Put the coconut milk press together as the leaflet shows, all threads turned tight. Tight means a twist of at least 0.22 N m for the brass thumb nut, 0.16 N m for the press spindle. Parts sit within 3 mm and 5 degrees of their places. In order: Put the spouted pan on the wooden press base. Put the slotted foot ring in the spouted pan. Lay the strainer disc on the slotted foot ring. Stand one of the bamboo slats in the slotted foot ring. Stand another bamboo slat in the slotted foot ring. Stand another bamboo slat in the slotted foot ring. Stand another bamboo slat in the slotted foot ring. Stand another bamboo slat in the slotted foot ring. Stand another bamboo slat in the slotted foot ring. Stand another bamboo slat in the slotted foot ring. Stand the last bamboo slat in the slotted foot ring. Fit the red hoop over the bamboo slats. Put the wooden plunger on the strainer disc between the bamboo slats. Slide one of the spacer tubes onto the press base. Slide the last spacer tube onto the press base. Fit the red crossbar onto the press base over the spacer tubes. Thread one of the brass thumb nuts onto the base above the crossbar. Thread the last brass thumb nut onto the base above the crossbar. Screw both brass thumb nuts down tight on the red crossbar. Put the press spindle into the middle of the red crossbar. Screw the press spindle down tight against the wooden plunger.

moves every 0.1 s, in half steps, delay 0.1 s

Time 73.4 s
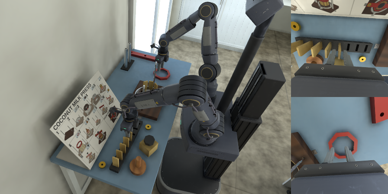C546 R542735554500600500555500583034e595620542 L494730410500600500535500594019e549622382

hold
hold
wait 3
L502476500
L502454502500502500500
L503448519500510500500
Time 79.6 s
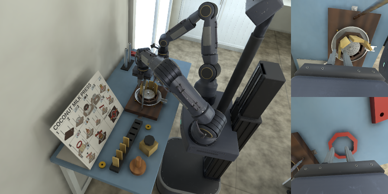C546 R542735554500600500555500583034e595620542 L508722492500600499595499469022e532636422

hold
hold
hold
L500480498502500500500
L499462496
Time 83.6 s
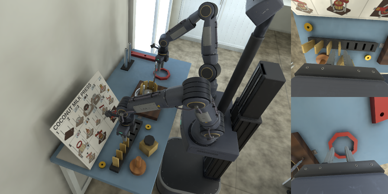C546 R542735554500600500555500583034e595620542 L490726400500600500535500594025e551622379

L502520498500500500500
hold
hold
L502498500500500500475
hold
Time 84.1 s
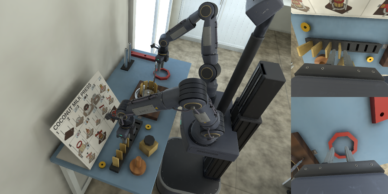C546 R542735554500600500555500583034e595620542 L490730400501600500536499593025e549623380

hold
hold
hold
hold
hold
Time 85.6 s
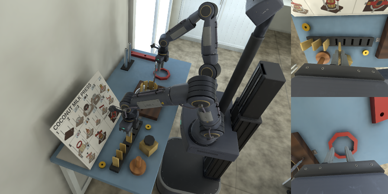C546 R542735554500600500555500583034e595620542 L495720404500600500545500589007e555620379

L576464581500550500500
L570464593500554500500
L560466601500554500500
L553466610500556500500
L543468610500554498500
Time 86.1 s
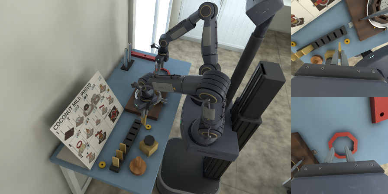C546 R542735554500600500555500583034e595620542 L515710431500600499584501554007e564615382

L538466616502556498500
L533466617502554500500e457508539
L531464617502554500500
L531466617500554500500
L534468613500554500500
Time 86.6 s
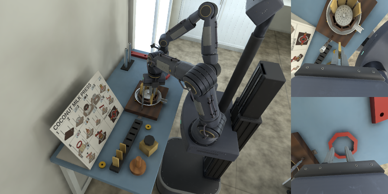C546 R542735554500600500555500583034e595620542 L524701463500600499600500505007e553617395

L534472603502550500500
L532478588502542500500
L524498561500530500500
L516520539500520500500
L508548515502508500500
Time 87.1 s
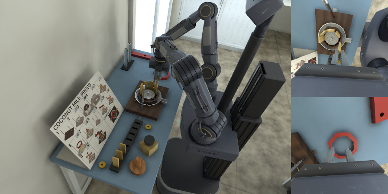C546 R542735554500600500555500583034e595620542 L531698483500600499596500472007e547620408

L504568503502502500500
L501570496
L501554496
L500528498
L500508498
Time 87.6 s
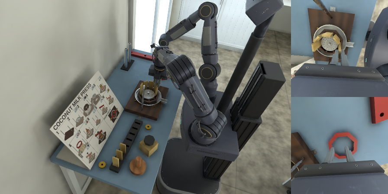C546 R542735554500600500555500583034e595620542 L531714485500600500595500470007e543624413

hold
L503498496
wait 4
L502500498
L502506498
L501510496
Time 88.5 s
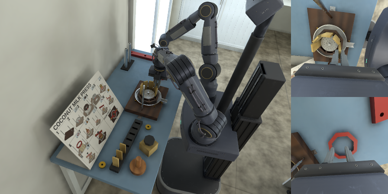C546 R542735554500600500555500583034e595620542 L531714485500600500595500470007e542624414

L501510496
L502510498
L502510498
L501510496500502500500
L501510496
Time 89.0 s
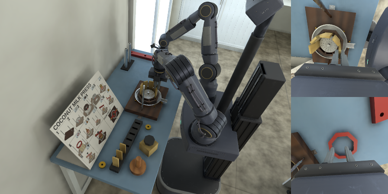C546 R542735554500600500555500583034e595620542 L531717484500600500595500469007e542625415

L500510498
L502510498
L502510498
L500510498
L500510498
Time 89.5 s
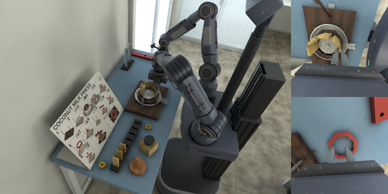C546 R542735554500600500555500583034e595620542 L531721484500600500595500469007e540626416

hold
hold
L502502498500500500515
hold
hold
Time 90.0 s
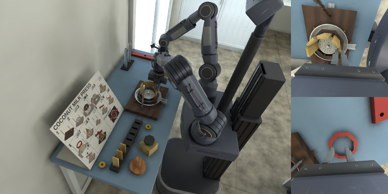C546 R542735554500600500555500583034e595620542 L531722484500600499595500469007e540626416

hold
hold
hold
hold
hold
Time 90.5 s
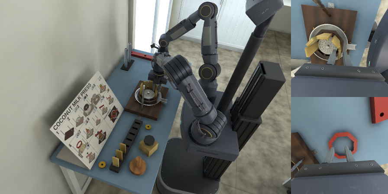C546 R542735554500600500555500583034e595620542 L531722484500600499595500469022e540626416

hold
hold
L500474498502500500500
L501450494502498500500
L502446478502492502500
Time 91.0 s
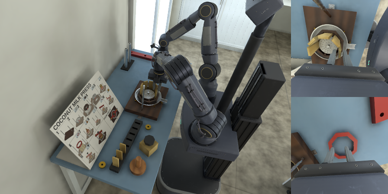C546 R542735554500600500555500583034e595620542 L531718484500600500595500469022e541626415

L501458458500484500500
L498470427500470500500
L492476401500458500500
L483482382500452500500
L472490374500448500500
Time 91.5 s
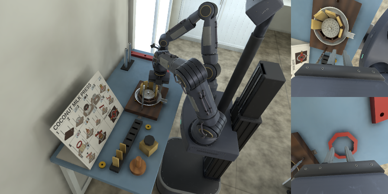C546 R542735554500600500555500583034e595620542 L529709463499600501600501499022e553617396

L460502376500446498500
L449512380500444498500
L440520385500446500500
L435522388498448500500
L429522389498446500500
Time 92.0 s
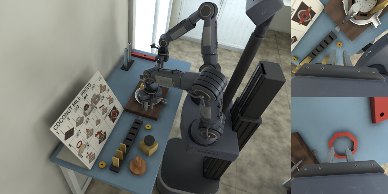C546 R542735554500600500555500583034e595620542 L516712434500600501590500544022e562616384

L428520395500448502500
L428520395500448502500
L432520396498448500500
L434520394498448500500
L441518401500452500503
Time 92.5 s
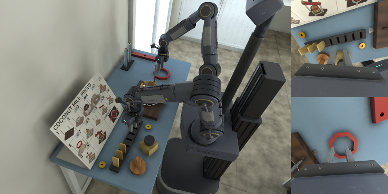C546 R542735554500600500555500583034e595620542 L496718406500600501558499582022e559618379

L458514422500464502500
L473510445500474502500
L486504473500486502500
hold
hold
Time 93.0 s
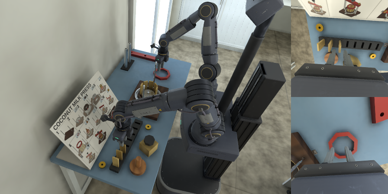C546 R542735554500600500555500583034e595620542 L487721390500600501535499594025e553621377

L502498500
hold
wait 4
L502518502498500498500
L499536504
L500542502
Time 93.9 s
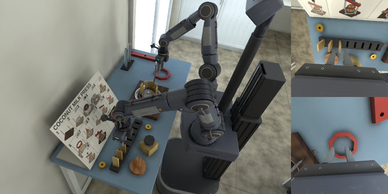C546 R542735554500600500555500583034e595620542 L487724391500600500535500594025e551623377

L502536500500502500500e481516493
L504522501
hold
L502498500
L502498500500500500475
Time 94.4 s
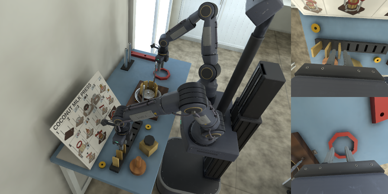C546 R542735554500600500555500583034e595620542 L487730391501600500536500593025e548625376

hold
hold
hold
hold
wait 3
L502476498
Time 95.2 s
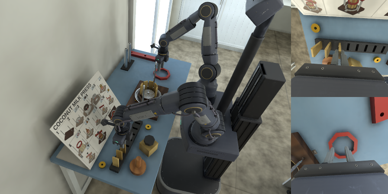C546 R542735554500600500555500583034e595620542 L487730391501600500536500593007e548625377

L502456502
L505452519500504500500
L508460540500508500500
L509464568500516500500
L511466593500520500500
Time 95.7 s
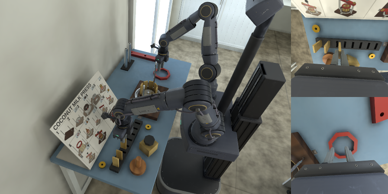C546 R542735554500600500555500583034e595620542 L488721395501600500538500592007e552622378

L510466609500524500500
L509464619500526500500
L507464619502526500500
L508464623502528500500
L509466619502526500500
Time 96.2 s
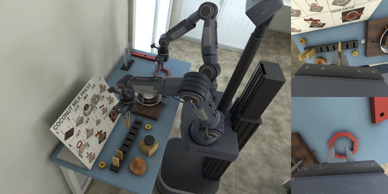C546 R542735554500600500555500583034e595620542 L490712425501600500558500581007e550621386

L513466620500526500500
L519466617500526500500
L527466618502526502500
L538466612502526502500
L547466605502526500500
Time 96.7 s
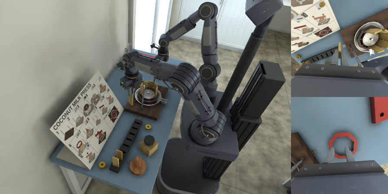C546 R542735554500600500555500583034e595620542 L494703457500600500576500564007e544623400

L554470592500524500500
L554478576500522500500
L544498554502516500500
L527520531502508500500
L514550514
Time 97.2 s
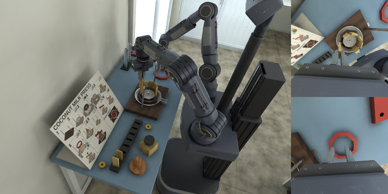C546 R542735554500600500555500583034e595620542 L508698481500600500588500547007e544624414

L504570503500502500500
L501568496
L501552496
L503528496
L502508498
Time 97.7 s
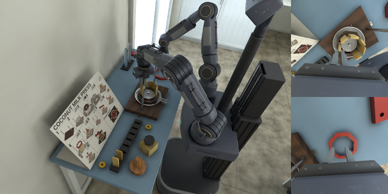C546 R542735554500600500555500583034e595620542 L509712483500600500589500545007e540626416

hold
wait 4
L501500496
L501506496
L502510498
L502510498500500498500
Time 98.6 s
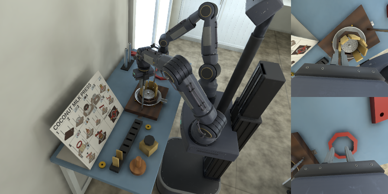C546 R542735554500600500555500583034e595620542 L509714483500600500589500545007e540627416

L502510498
L503510496
L503510496
L500510498
L500510498
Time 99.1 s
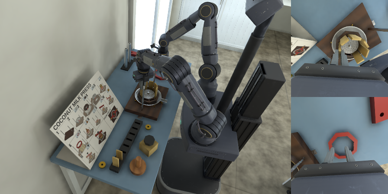C546 R542735554500600500555500583034e595620542 L509718483501600500589500545007e539628417

L500510498
L500510498
L500510498
L502510498
L502508498
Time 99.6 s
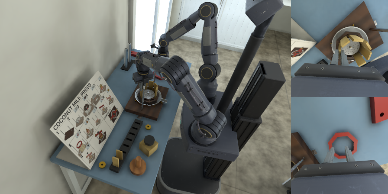C546 R542735554500600500555500583034e595620542 L509721483501600500589500545007e538629418

hold
hold
hold
hold
L500502498500500500515
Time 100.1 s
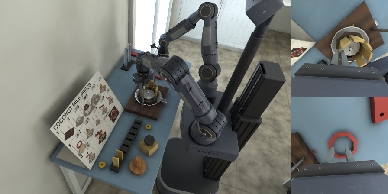C546 R542735554500600500555500583034e595620542 L509721483501600500589500545007e538629418

hold
hold
hold
hold
hold
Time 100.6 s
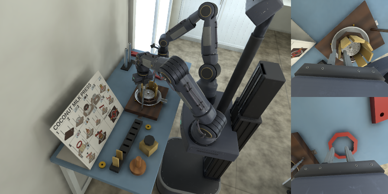C546 R542735554500600500555500583034e595620542 L509722483501600500589499545022e537629418

hold
L502498498
hold
hold
hold
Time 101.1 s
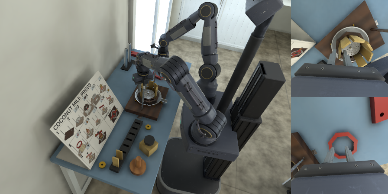C546 R542735554500600500555500583034e595620542 L509722483501600500589500545022e538629418

hold
L502474498e502496490
L501450496502498500500
L489448482502496502500
L477458466500492502500
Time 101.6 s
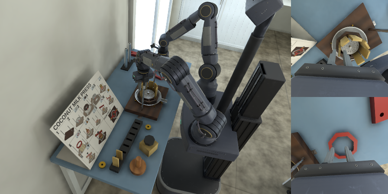C546 R542735554500600500555500583034e595620542 L509717483501600500589499546022e538628416

L459470439500486500500
L445476414500480500500
L445482392500476500500
L453488383500474500500
L460500374500474500500
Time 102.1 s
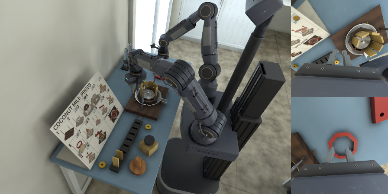C546 R542735554500600500555500583034e595620542 L497709465500600500581500558022e541624404

L470510373500474500500
L480516373500474500500
L485520372498474500500
L489522368498474500500
L493522371500474500500
